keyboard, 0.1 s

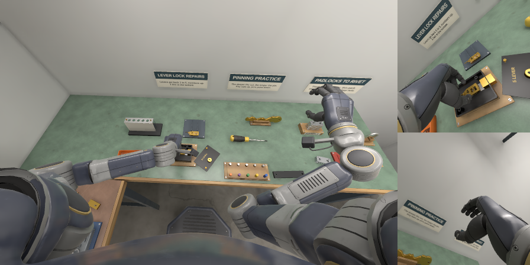R 382 385 357, 8 64 76, 7 -77 64, 50, tips 15 14 124, 21 79 126, 4 79 125, -12 80 122, -28 82 109. L -96 677 327, 0 100 3, -5 3 -100, 18, tips 15 -24 124, 15 -70 126, 6 -43 74, -10 -40 66, -22 -39 60. Base. Head 3 58. Camera 739, 0 85 53, 100 0 0

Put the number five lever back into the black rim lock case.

L> d3 w5 x1
